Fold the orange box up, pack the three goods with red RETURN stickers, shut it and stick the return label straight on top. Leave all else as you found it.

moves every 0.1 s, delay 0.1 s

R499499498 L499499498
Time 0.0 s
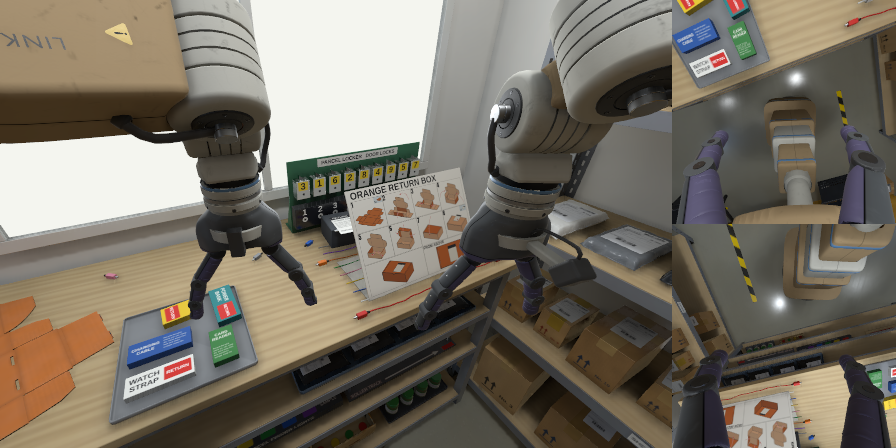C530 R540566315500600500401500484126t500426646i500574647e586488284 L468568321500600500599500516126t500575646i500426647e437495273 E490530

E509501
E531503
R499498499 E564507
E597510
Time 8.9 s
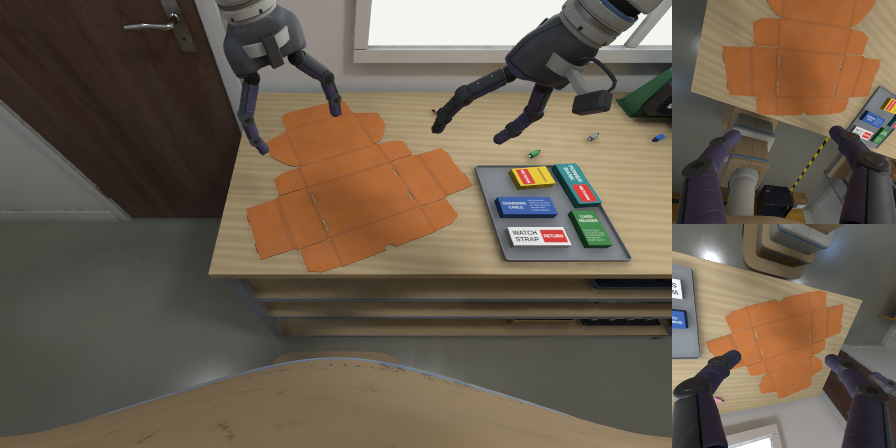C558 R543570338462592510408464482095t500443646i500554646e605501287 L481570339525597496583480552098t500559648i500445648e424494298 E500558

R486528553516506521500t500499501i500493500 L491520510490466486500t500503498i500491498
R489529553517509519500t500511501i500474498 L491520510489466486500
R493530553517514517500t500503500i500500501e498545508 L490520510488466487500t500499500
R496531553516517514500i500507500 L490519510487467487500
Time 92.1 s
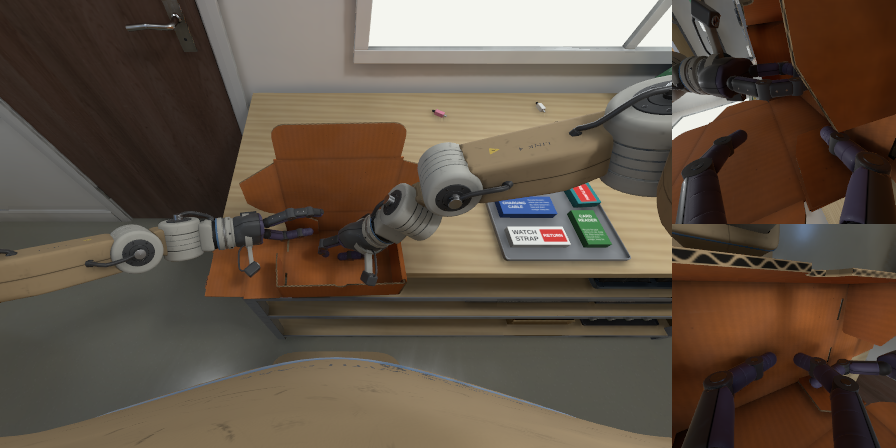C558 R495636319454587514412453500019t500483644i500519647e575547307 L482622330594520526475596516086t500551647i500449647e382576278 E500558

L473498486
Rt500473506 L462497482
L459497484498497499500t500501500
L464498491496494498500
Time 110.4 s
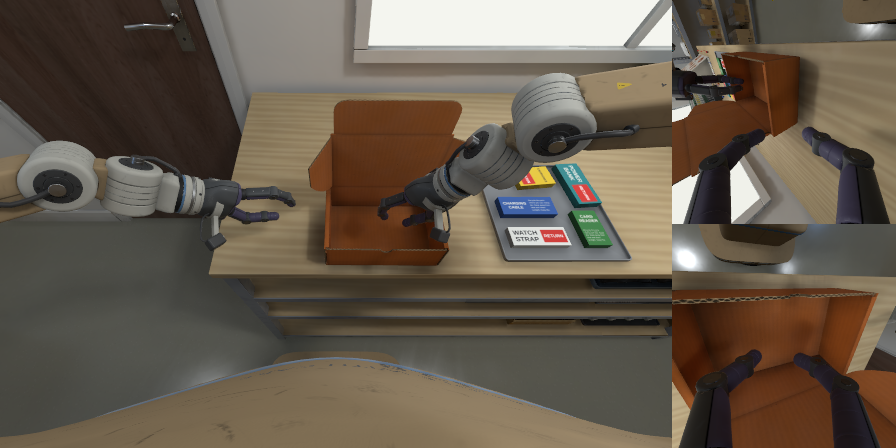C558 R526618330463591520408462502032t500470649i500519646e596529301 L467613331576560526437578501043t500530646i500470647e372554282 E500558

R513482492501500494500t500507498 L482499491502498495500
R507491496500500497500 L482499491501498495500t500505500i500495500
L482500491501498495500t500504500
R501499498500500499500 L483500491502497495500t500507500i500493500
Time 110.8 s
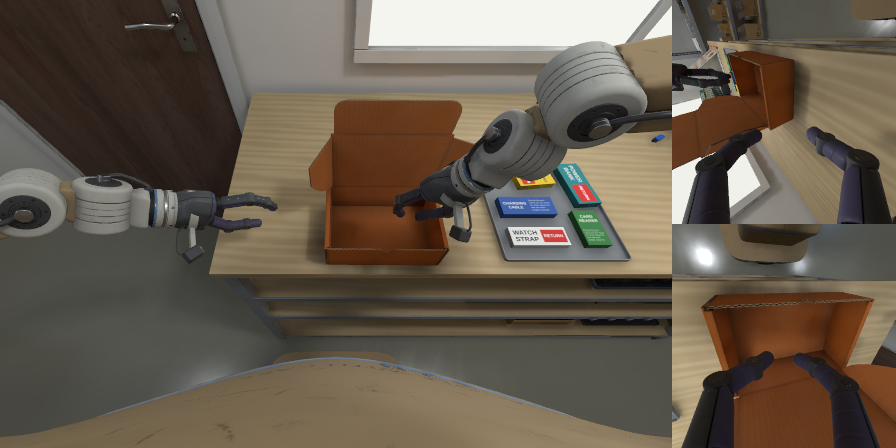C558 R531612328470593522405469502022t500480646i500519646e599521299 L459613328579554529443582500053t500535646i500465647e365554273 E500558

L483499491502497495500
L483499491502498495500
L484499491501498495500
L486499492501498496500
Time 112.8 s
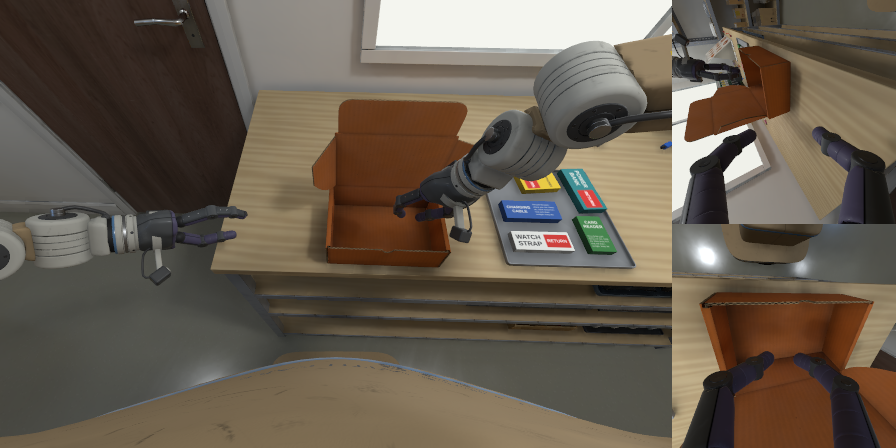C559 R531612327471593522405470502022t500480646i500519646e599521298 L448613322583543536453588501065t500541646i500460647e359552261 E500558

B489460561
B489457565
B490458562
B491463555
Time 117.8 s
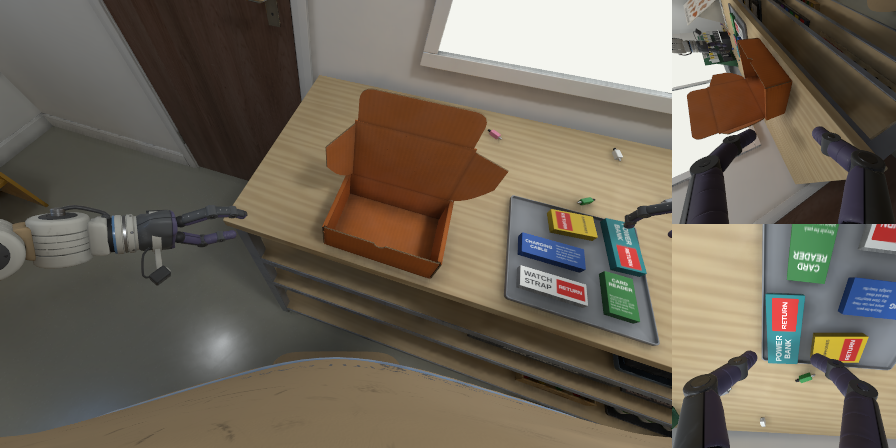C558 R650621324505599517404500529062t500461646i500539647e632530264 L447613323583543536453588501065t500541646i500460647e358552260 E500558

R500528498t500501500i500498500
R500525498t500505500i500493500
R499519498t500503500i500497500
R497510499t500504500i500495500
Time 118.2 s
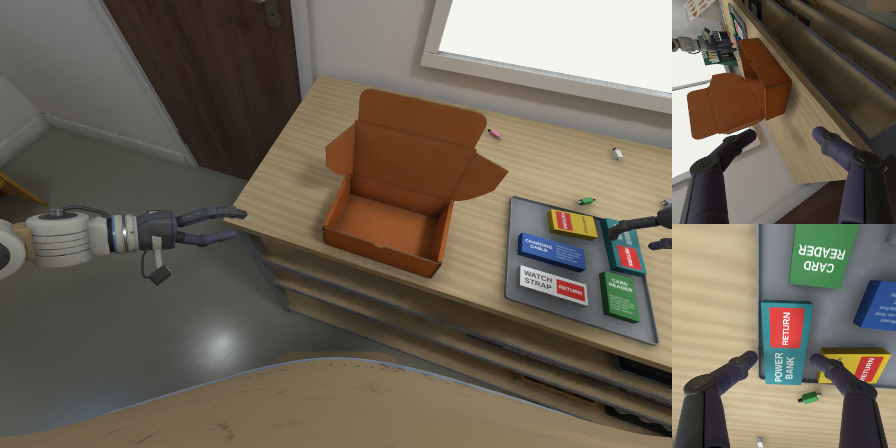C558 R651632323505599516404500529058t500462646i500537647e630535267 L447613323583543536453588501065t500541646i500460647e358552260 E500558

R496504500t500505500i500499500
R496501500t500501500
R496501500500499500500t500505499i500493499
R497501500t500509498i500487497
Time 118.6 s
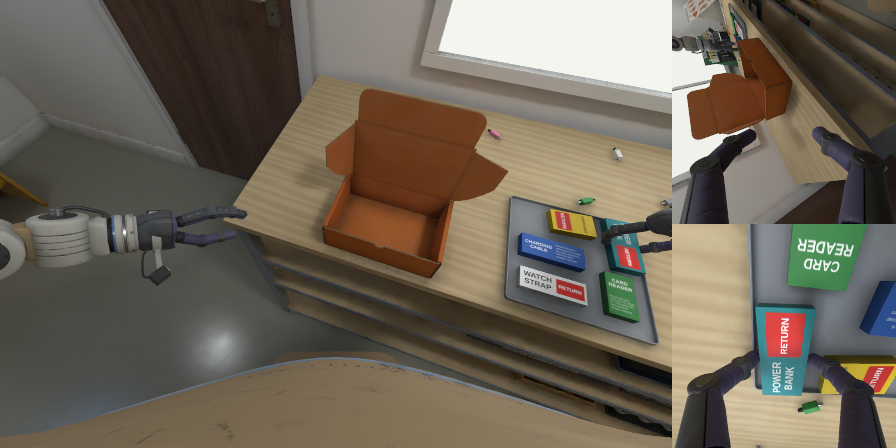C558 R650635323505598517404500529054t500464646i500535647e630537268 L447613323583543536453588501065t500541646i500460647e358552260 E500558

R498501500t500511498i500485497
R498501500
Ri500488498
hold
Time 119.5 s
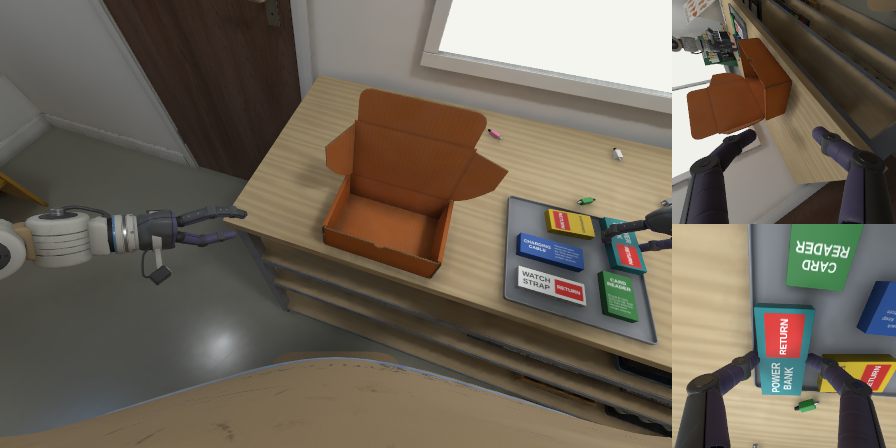C558 R648633324505599516404500528051t500465646i500532646e630536267 L447613323583543536453588501065t500541646i500460647e358552260 E500558

R477464494
R467466493
R458474492501501500500
R452483492e501493496 Le501502501
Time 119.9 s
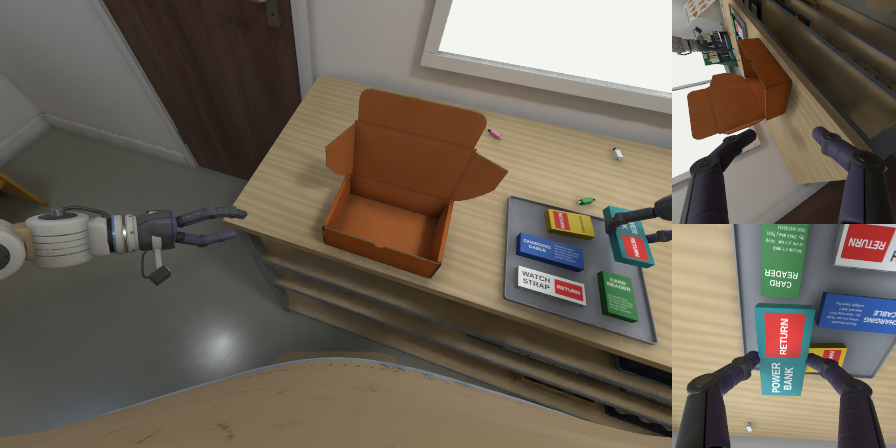C558 R637620322505598517404500528051t500465646i500532646e633531260 L447613323583543536453588501065t500541646i500460647e358552260 E500558

R449488492501501500500
R447491492501501500500
R447492492500502500500
R446492492500502500500
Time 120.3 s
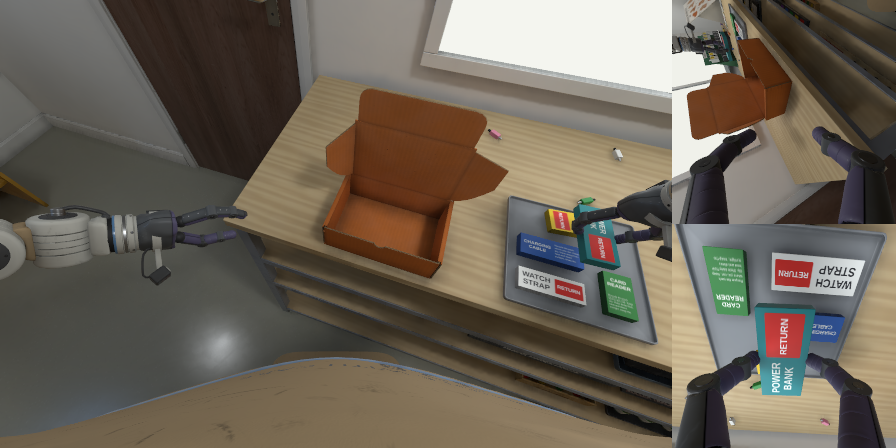C558 R616616319506598519405500530051t500465646i500532646e634529260 L447613323583543536453588501065t500541646i500460647e358552260 E500558

R446492492501501500500e488491526
R447492491e483488532
R447492492501501500500e478489537
R447493493e470483541
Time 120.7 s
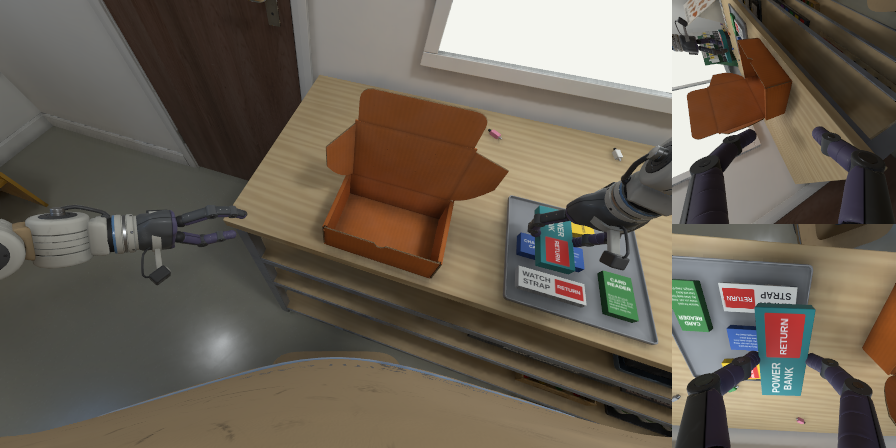C558 R592613316508598520405501532051t500465646i500532646e628526271 L447613323583543536453588501065t500541646i500460647e358553260 E500558

R448493495500502501500e462483542
R448493500e456481541
R448495507501501500500e448483540
R450497514e448488534
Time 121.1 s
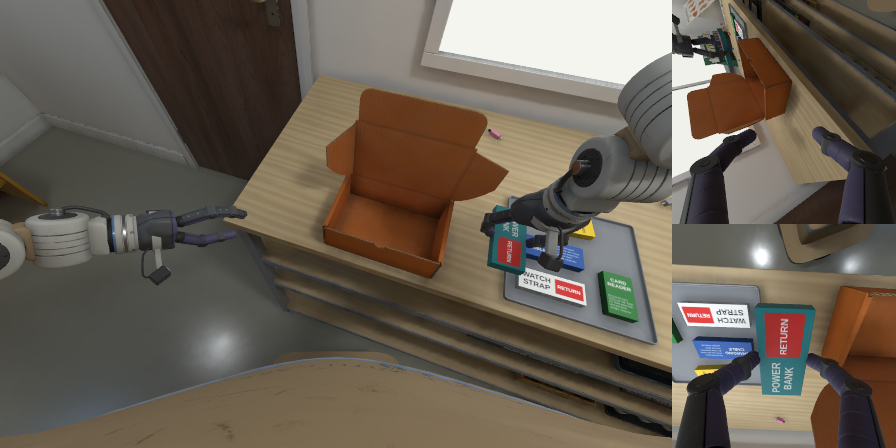C558 R570610315508597521406500534051t500465646i500532646e612518289 L447613323583543536453588501065t500541646i500460647e358552259 E500558

R451499518e451496527
R451499520e452501522
R452499520e454501517
R452499521501501501500
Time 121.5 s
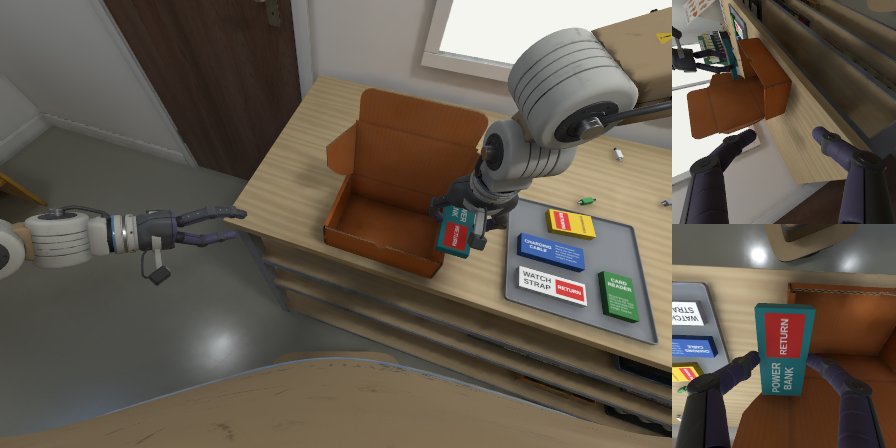C558 R548610324509597521406501534051t500465646i500532646e590515302 L447613322583543536453588501065t500541646i500460647e358552259 E500558

R452499521
R453499520
R454499520
R459499518
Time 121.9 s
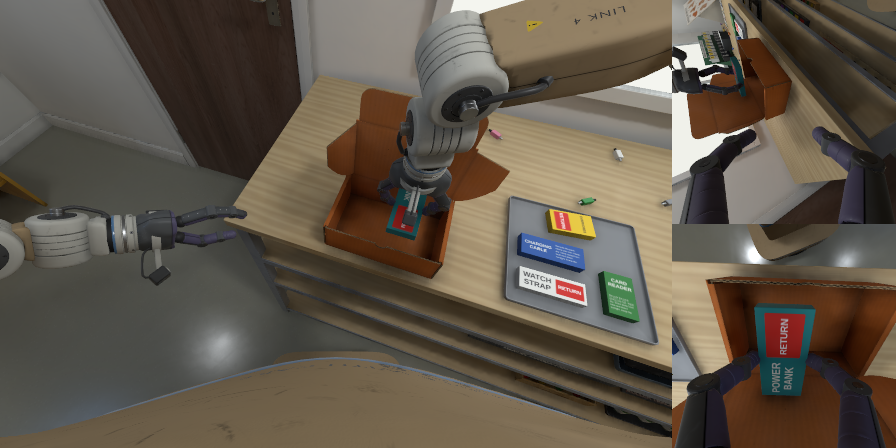C558 R527611333509597522406500535051t500465646i500532646e569517307 L447613322583543536453588501065t500541646i500460647e358552259 E500558

R470498513
R481498508
R492499503
R499499500501500500500
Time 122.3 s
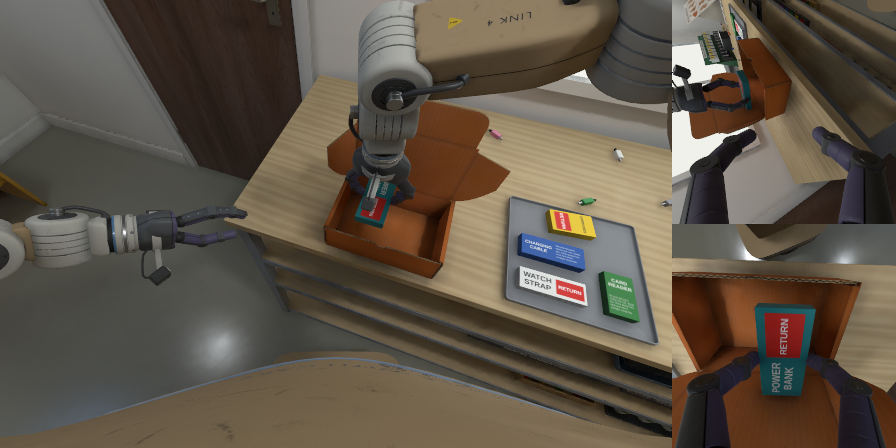C558 R515611339508597522406500535051t500465646i500532646e555519307 L448613322583543536453588501065t500541646i500460647e359552259 E500558

hold
hold
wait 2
R502498499
R504498498
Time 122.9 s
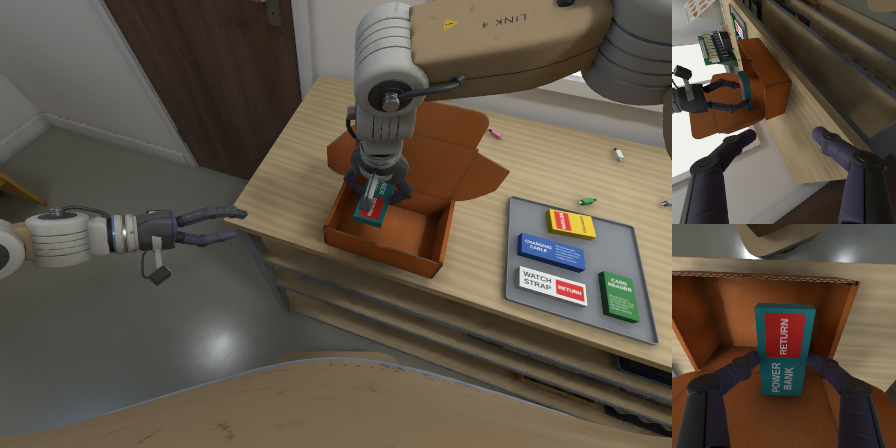C558 R515611339509597522406500535051t500465646i500532646e554520307 L447613322583543536453588501065t500541646i500460647e359552259 E500558

hold
hold
hold
R501506499
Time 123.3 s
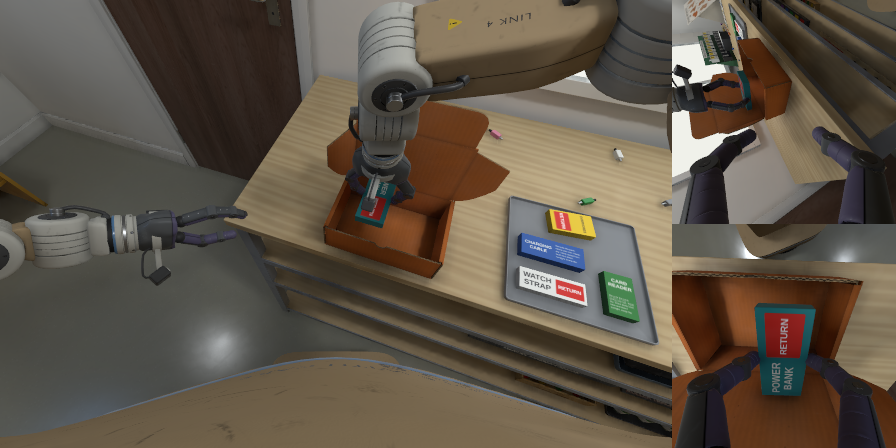C558 R515611339509597522406500535051t500465646i500532646e555520307 L447613322583543536453588501065t500541646i500460647e359552259 E500558

R501516500499500501500
R501528500497500501500e496519502
R502538500497500501500e493525502
R502539500497500502500e494526501
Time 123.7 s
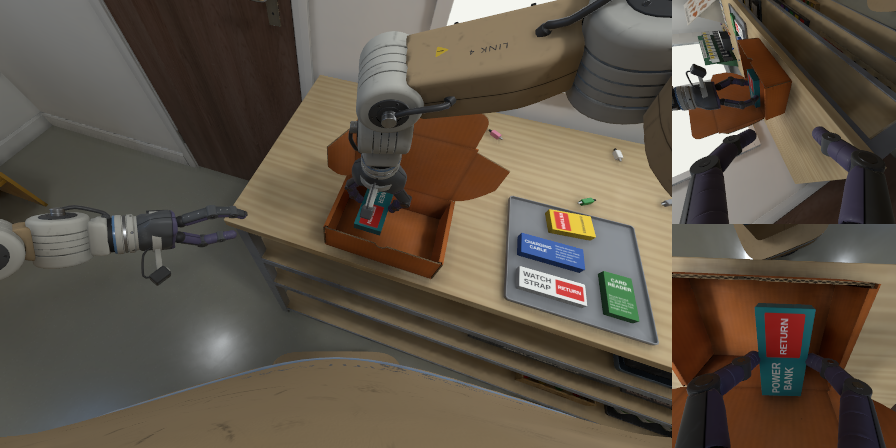C558 R515621339508598519406500535051t500465646i500532646e554525307 L447613322583543536453588501065t500541646i500460647e359552259 E500558

R502535499t500508499i500490498
R501526498499500501500t500503500i500497500 L501498499
R501515499t500499500i500501500
R501507499t500497500i500503500
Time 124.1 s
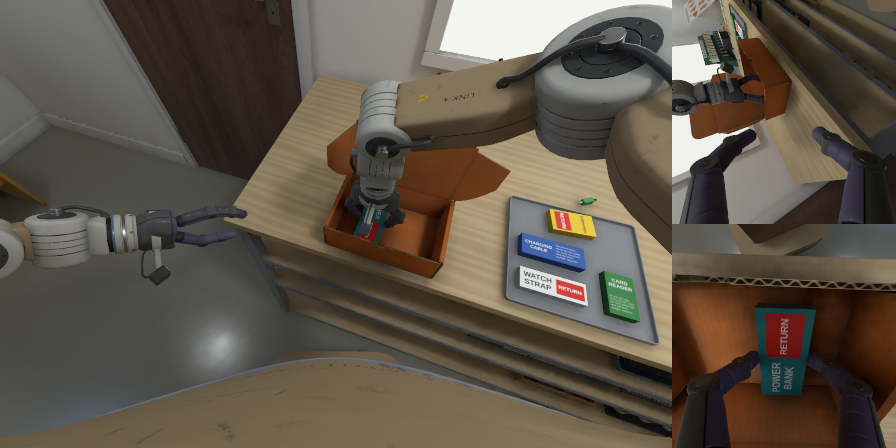C558 R516634339506598516406500535052t500464646i500533647e551535307 L447612322583543536453588501065t500541646i500460647e359552259 E500558

R501503499t500495500i500504500
R501501498
Rt500499500i500503500
R501497498i500502500
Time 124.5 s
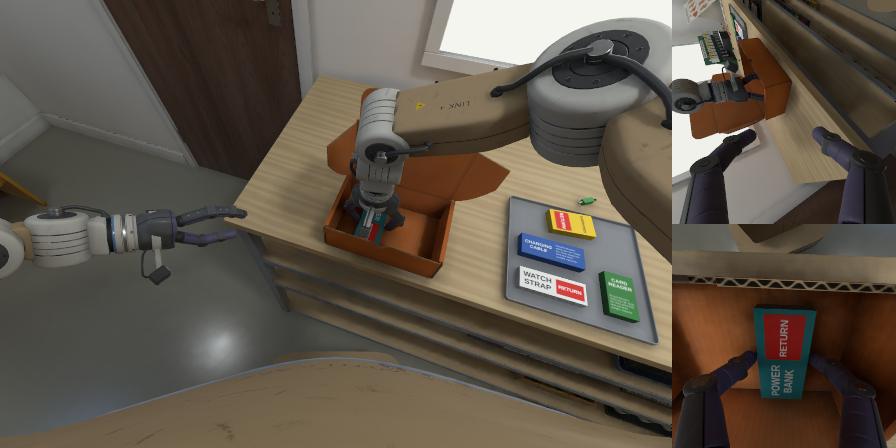C558 R515636339506598517406500535061t500460646i500537647e551537307 L447612322583543536453588501065t500541646i500460647e359552259 E500558

R501494498
R500484497501500500500i500501500
R500473495502500499500t500505500i500496500
R505464492502500499500t500504499i500494499
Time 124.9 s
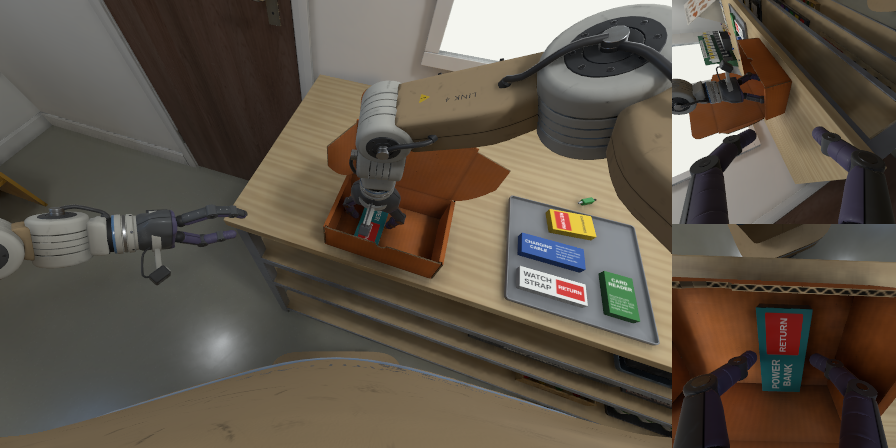C558 R515632339506598518406500535061t500461646i500538647e552535307 L447612322583543536453588501065t500541646i500460647e359552259 E500558

R511461489503500499500t500503500i500497500
R524467485t500504500i500495500
R536476481501500499500t500501500i500501500e535478500
R545484479i500501500e541483498
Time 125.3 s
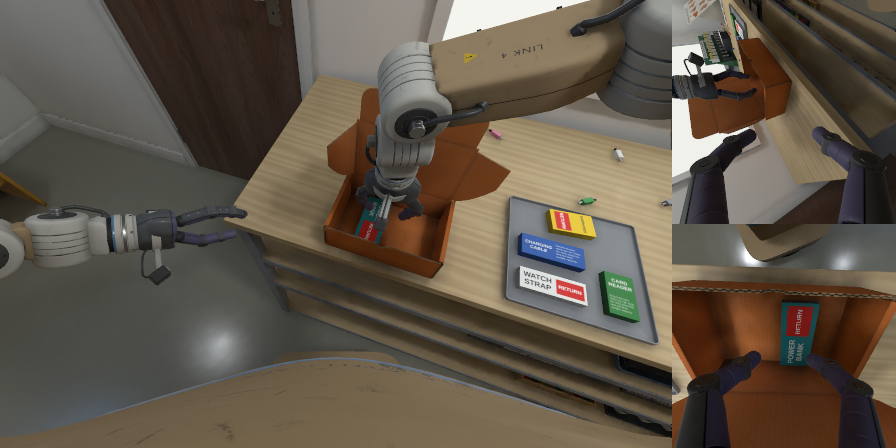C558 R522617334507597522406499535050t500466646i500533646e560524308 L448612322583543536453588501065t500541646i500460647e359552259 E500558

R549487478499499500500t500499500e546487495
R551490478499496500500e549490491
R551493478499492499500
R551496479499486499500
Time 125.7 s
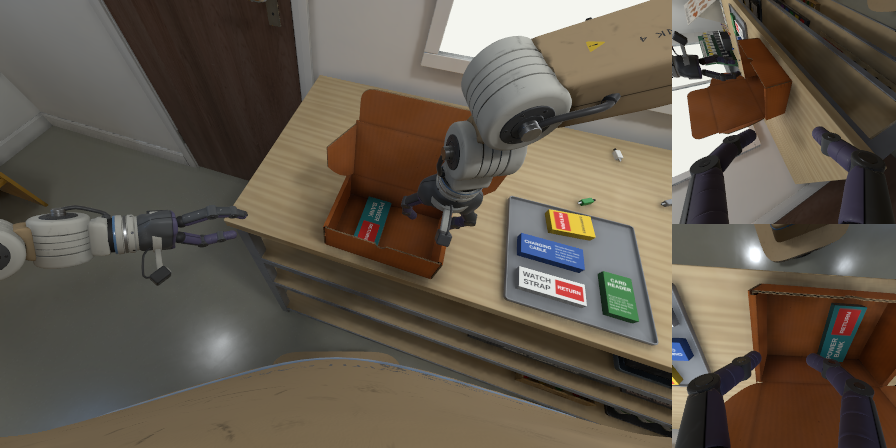C558 R542613325506597522405499531052t500465646i500534646e580517306 L447613322583543536453588501065t500541646i500460647e359552259 E500558

R552498480499481499500
R552501480498479499500
R550501480498478499500
R544501483499478499500e550506458
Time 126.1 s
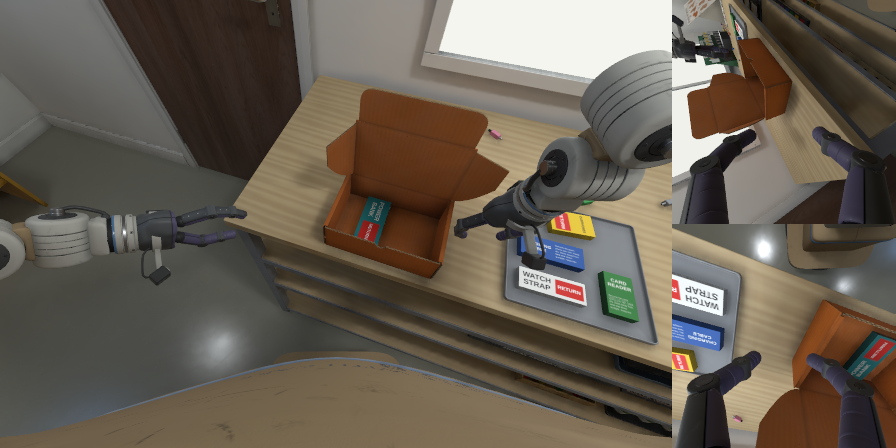C558 R565613316501598522400500503052t500465646i500534646e606518294 L447613322583543536453588501065t500541646i500460647e358552259 E500558

R538502485499477500500e540507458
R531503488499475499500e534512461
R527504490499474499500e525517466
R525504491499475499500e521515468
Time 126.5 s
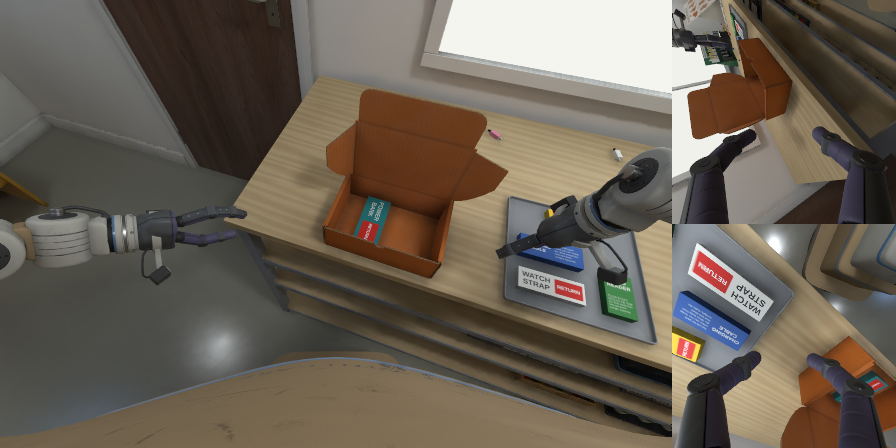C558 R580614310494598520406501467052t500465646i500534646e625522276 L447613323583543536453588501065t500541646i500460647e358552260 E500558

R524504491499475499500
R524504491499474499500
R524504491499475499500
R524503491500475500500
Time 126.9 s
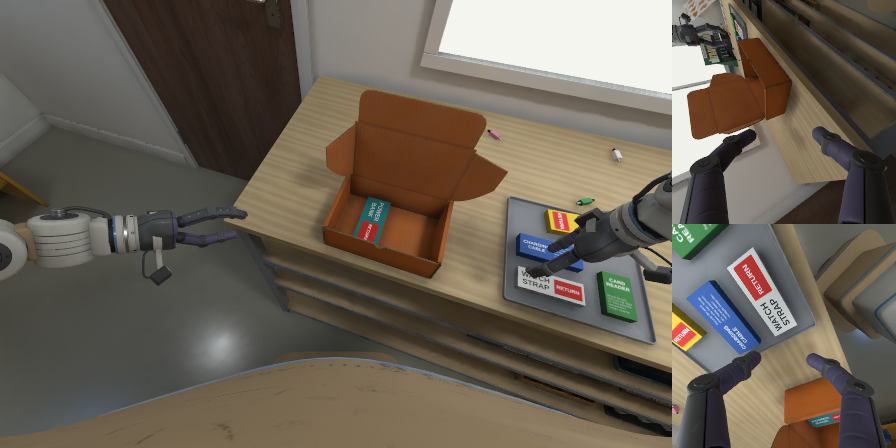C558 R590617307488598514424500435052t500465646i500534646e633528262 L447613323583543536453588501065t500541646i500460647e358552260 E500558

R523503491500475500500
R522503492499476499500
R520503493499478499500
R516502494500483499500
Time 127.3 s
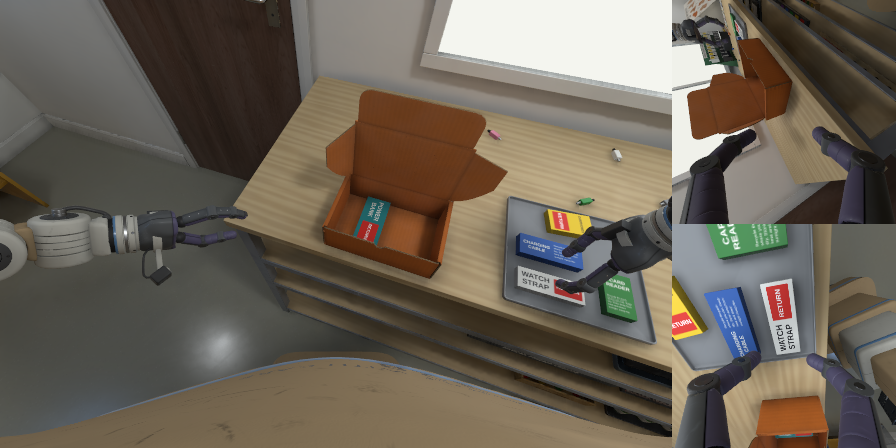C558 R600619303484598508452500412052t500465646i500534646e635530254 L447613323583543536453588501065t500541646i500460647e358553260 E500558

R510501495500488499500
R504499497
R501499498500498500500
hold
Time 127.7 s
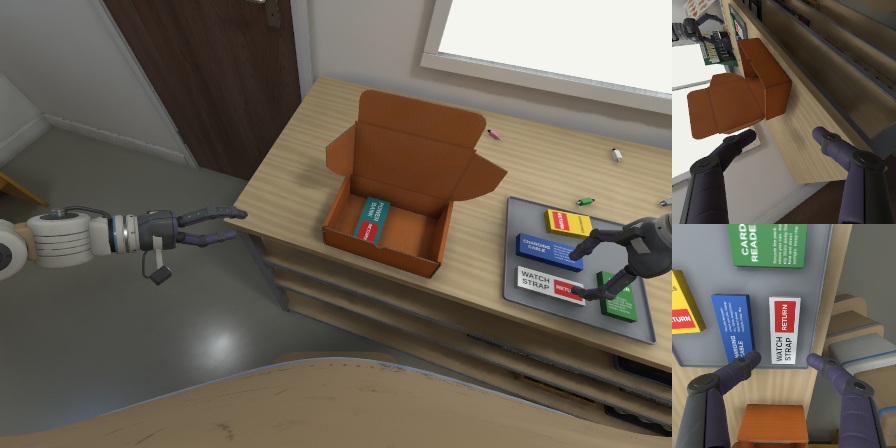C558 R604620302484598506465500406052t500465646i500534646e636531253 L447613323583543536453588501065t500541646i500460647e358553260 E500558

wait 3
R499498500
R498498500
hold
hold
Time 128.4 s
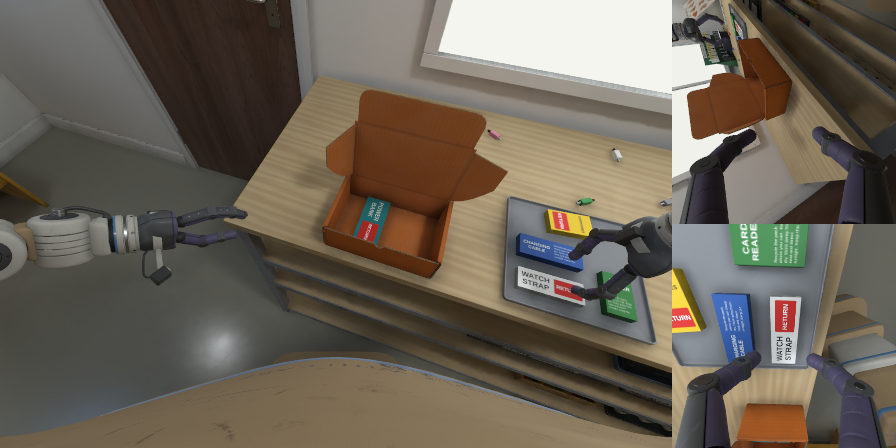C558 R603620302483598506466500406052t500465646i500534646e636531253 L447613323583543536453588501065t500541646i500460647e358553260 E500558

hold
R500506499
R500515500
R501524500500499500500
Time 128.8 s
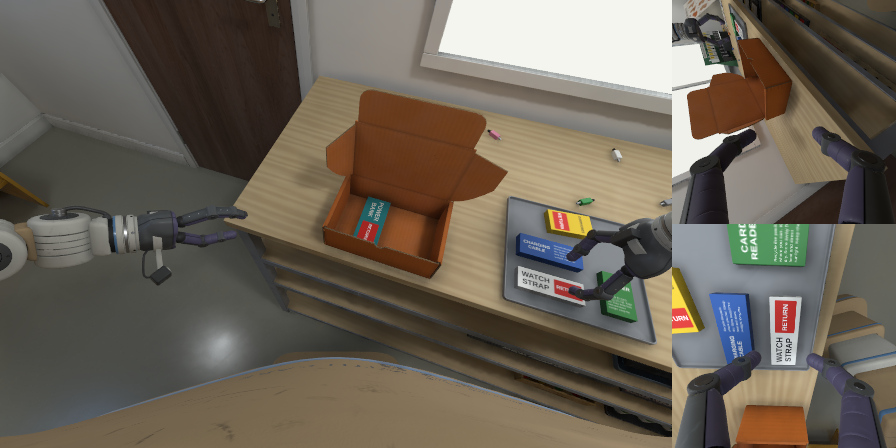C558 R603622302483598506466500406052t500465646i500534646e636531253 L447613323583543536453588501065t500541646i500460647e358552260 E500558

R501530500t500506500i500495500
R501529500t500510500
R500523499t500505500i500495500
R499514498t500504500i500495500
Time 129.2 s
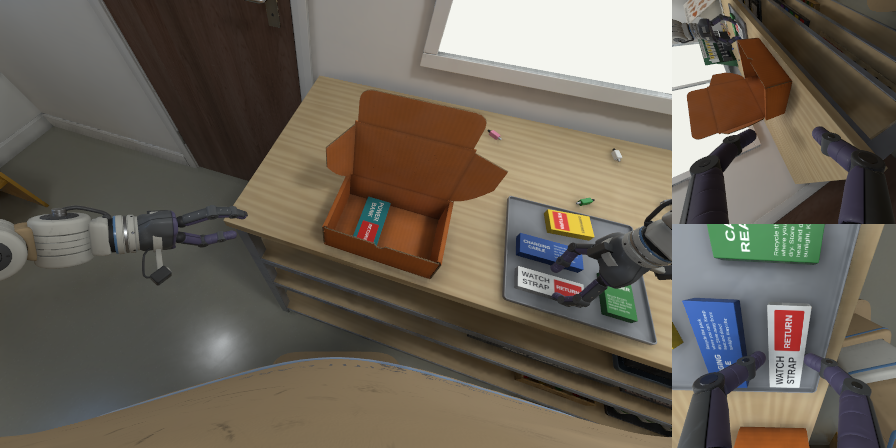C558 R604634302483598505467499406041t500472646i500530647e634534258 L447613323583543536453588501065t500541646i500460647e358553260 E500558

R500506499t500501500i500498500e499506502
R500502500t500506499i500492499e500505500
Rt500508498i500487497
Rt500509498i500486497
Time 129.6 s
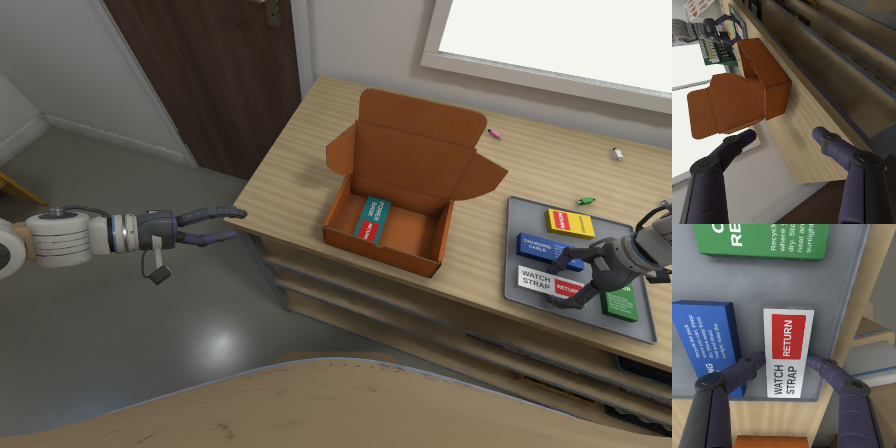C558 R604637302483598505467499406042t500473646i500531647e634535259 L447613323583543536453588501065t500541646i500460647e358552260 E500558

Ri500485496
Rt500510497i500483496
R500498499
R499492499
R497485500
R491475501
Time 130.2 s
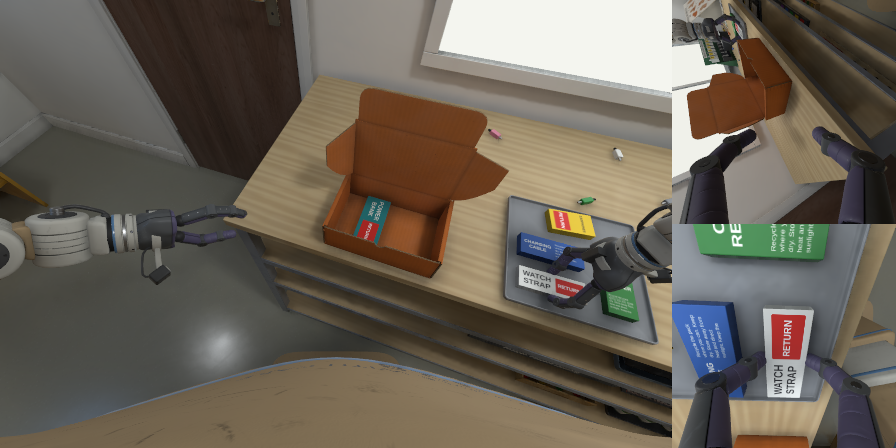C558 R603636302483598505467500406041t500473646i500530646e634535258 L447612323583543536453588501065t500541646i500460647e358552260 E500558

R484468502
R478467504500504500500
R475471505500508500500
R477480504500514500500
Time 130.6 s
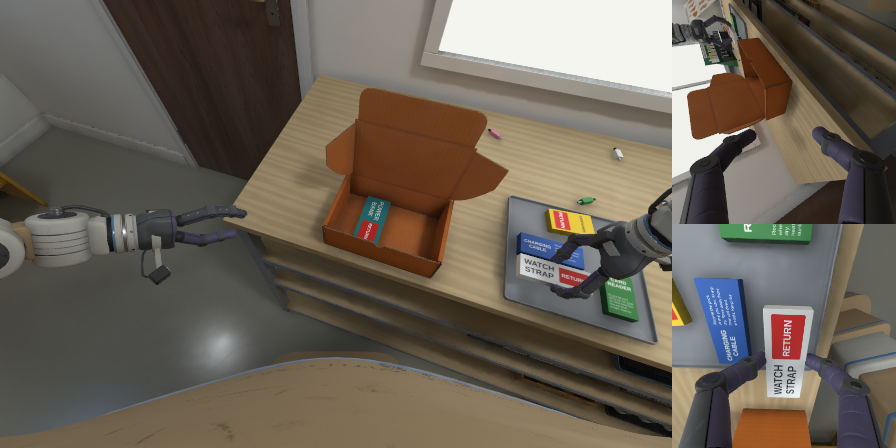C558 R597623304484598506464500407040t500473646i500530646e634532258 L447612323583543536453588501065t500541646i500460647e358552260 E500558

R480486503501520501500
R483491502501523501500
R484493502501524501500
R484493502501525501500
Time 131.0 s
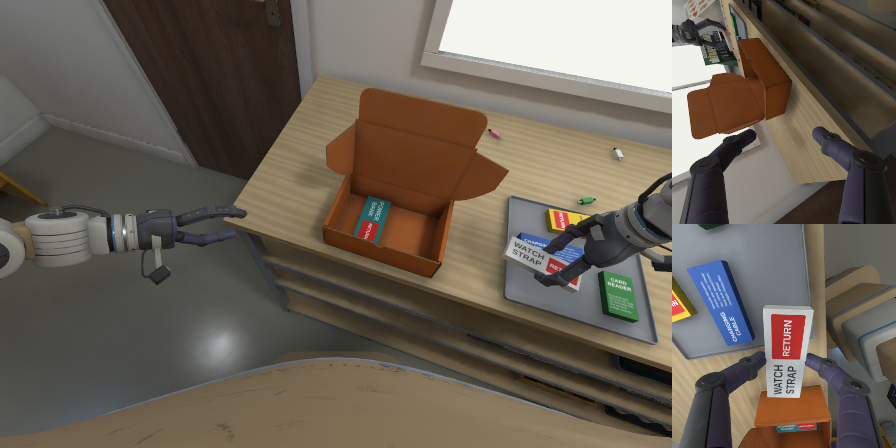C558 R589617306486598512441501419040t500473646i500530646e633530261 L447612323583543536453588501065t500541646i500460647e358552260 E500558

R484493502501525501500
R484493502501525501500e491493518
R484493502501525501500e488491522
R484493502501524500500
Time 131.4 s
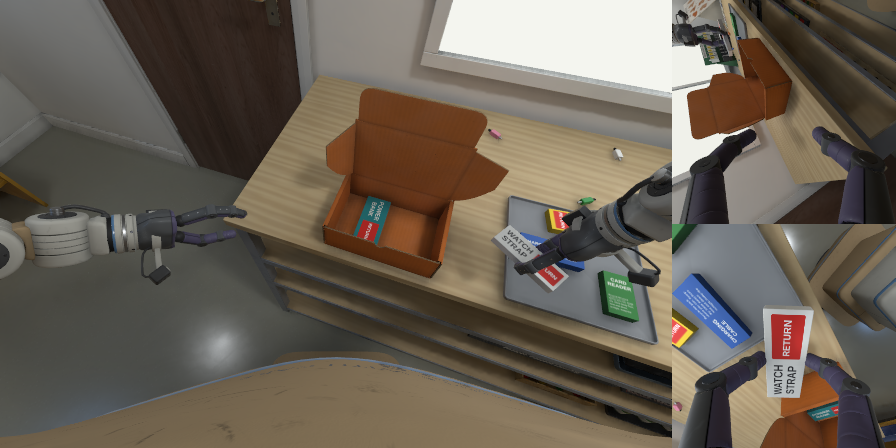C558 R582615307490598518415501447040t500473646i500530646e630529267 L447613323583543536453588501065t500541646i500460647e358552260 E500558

R484493502501525500500
R484493502501525501500
R482493503501525501500e474488531
R476495508501522501500e465485536
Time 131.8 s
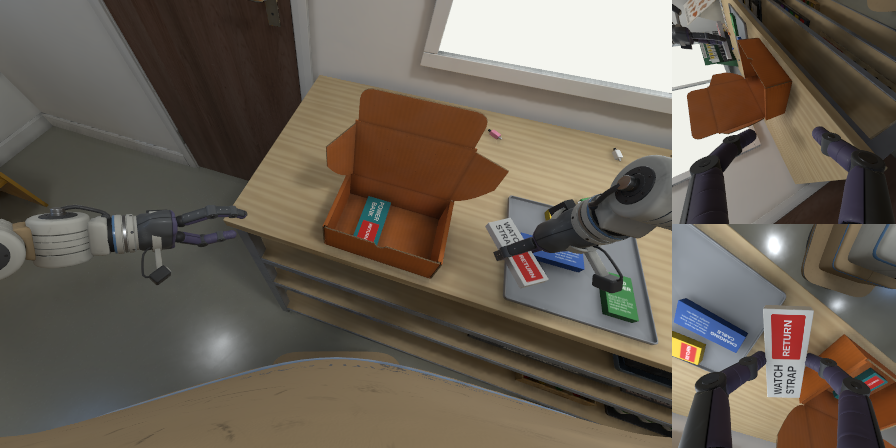C558 R575612309497598522402501482040t500473646i500530646e624525278 L447613323583543536453588501065t500541646i500460647e358552260 E500558

R470496514501519500500e456481539
R463497520500515500500e451485537
R457498524500513501500e448492533
R455500525501512501500
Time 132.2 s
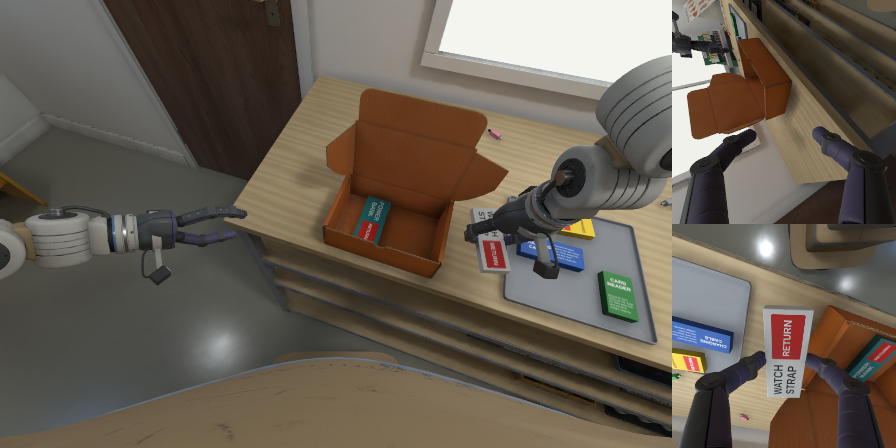C558 R562611315504597523401501510040t500473646i500530646e606518295 L447613323583543536453588501065t500541646i500460647e358552260 E500558

R454500525501511501500
R456499524501510501500e447494516
R461499522501509501500e451494511
R471498518501507500500e464501507
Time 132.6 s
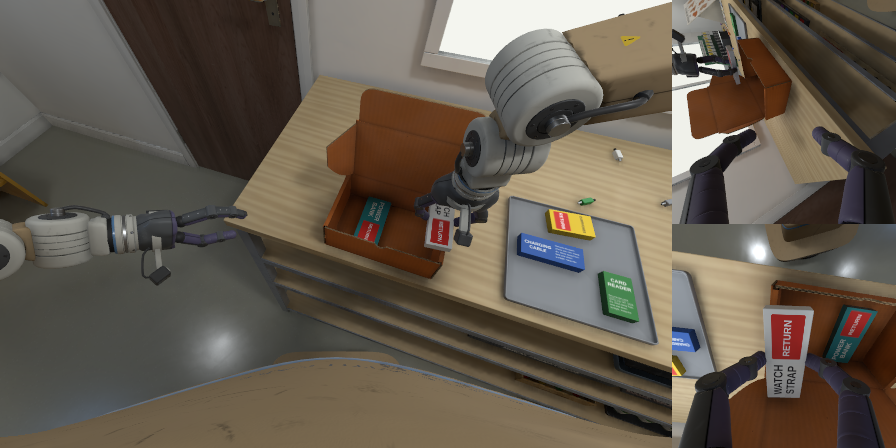C558 R543612326507597522404501527040t500473646i500530646e583517305 L447613322583543536453588501065t500541646i500460647e358552259 E500558

R482499511501504501500e478502503
R492499504501502501500e489501501
hold
R501499499
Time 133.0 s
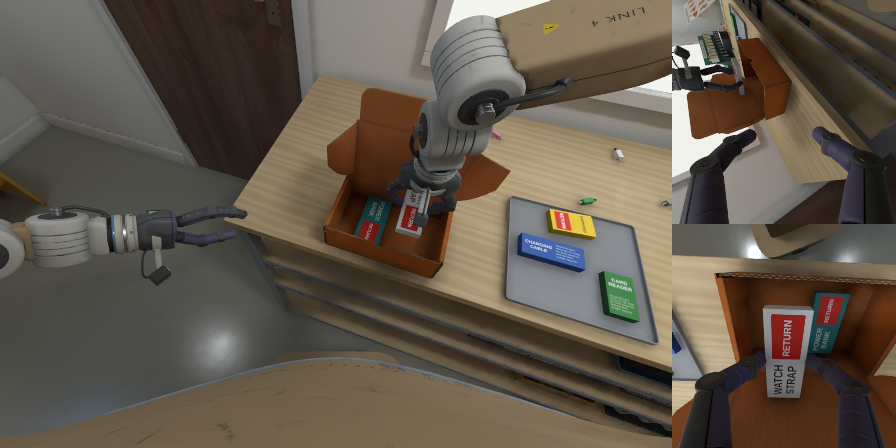C558 R533611332509597522406500535040t500473646i500530646e572516306 L447613322583543536453588501065t500541646i500460647e359552259 E500558

hold
R501500499
R501506499
R502515499499500501500
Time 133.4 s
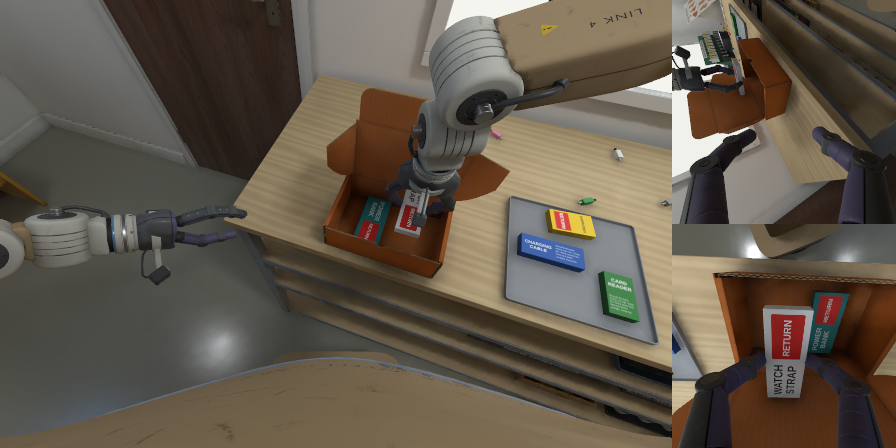C558 R533612332508597522406500535040t500473646i500530646e572517307 L447613322583543536453588501065t500541646i500460647e358552259 E500558

R502528499497500501500
R501538499497501502500
R501539499497500502500
R501534499498500501500t500508498i500488497
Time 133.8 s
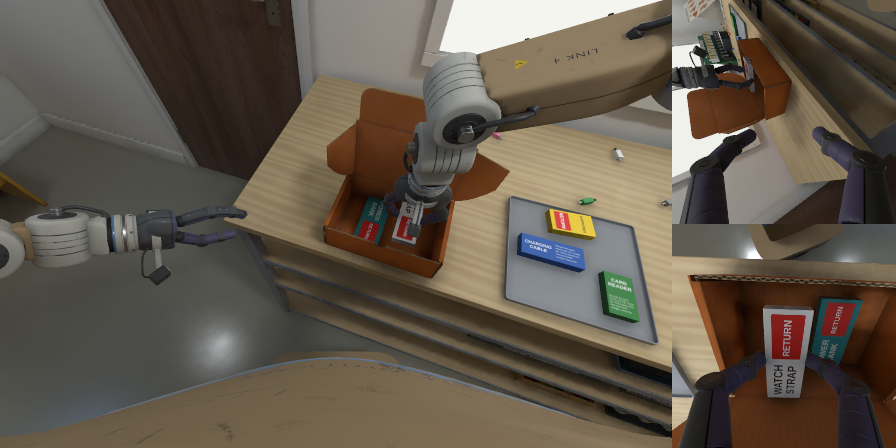C558 R533624333507598519406500535040t500473646i500530646e572526308 L447613322583543536453588501065t500541646i500460647e359552259 E500558

R501526499t500503499i500496499
R500516499500500501500t500499500i500501500
R501508498t500497500i500503500
R501503498t500496500i500504500
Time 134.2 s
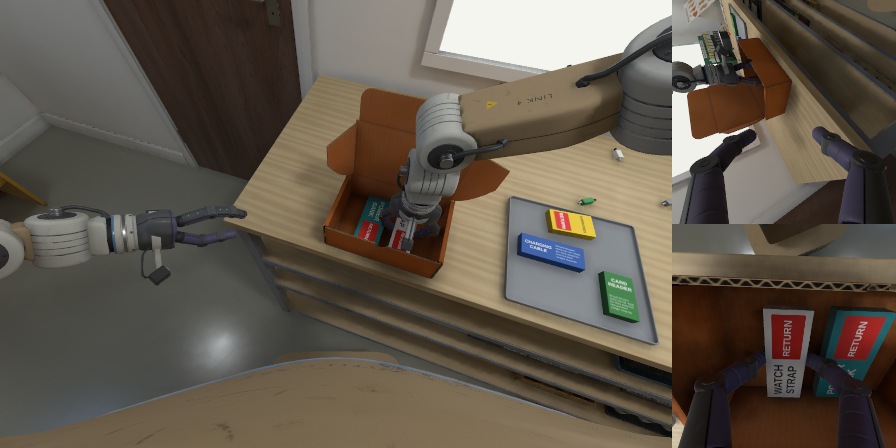C558 R533636333506598516406500535043t500472646i500531646e570535308 L447613322583543536453588501065t500541646i500460647e359552259 E500558

R501501499500500500500
R501500499
R500498499i500504500
R500495499i500504500
